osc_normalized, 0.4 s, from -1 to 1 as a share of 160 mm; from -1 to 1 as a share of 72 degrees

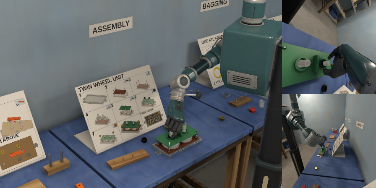R 334 -12 78, 27 22 -94, -64 77 -1, 20, tips 15 22 125, 15 72 126, 6 43 73, -10 40 65, -22 40 57. Base. Camera -258 1300 980, 44 -78 -45, -87 -50 1

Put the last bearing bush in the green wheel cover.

[0.001, 0.000, 0.028, 0.000, 0.000, 0.000, 0.60, -0.001, 0.012, 0.000, 0.000, -0.013, 0.000, -0.002, -0.001, 0.006, 0.000, 0.000, 0.006, 0.004, -0.003, 0.007, 0.000, 0.000, 0.000]
